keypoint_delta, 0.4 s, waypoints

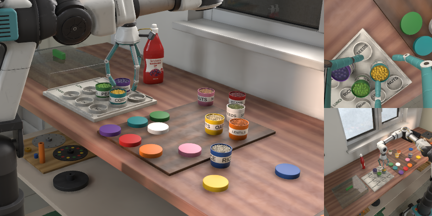R -106 580 1672, 0 100 0, -51 0 -86, 81, tips 0 -47 199, 40 24 200, -40 23 200. Base. Camera 1603, 1 37 93, 100 -2 0

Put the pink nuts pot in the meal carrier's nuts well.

R673500522502500503497500495t500500500i500500500m500500500 B500500500
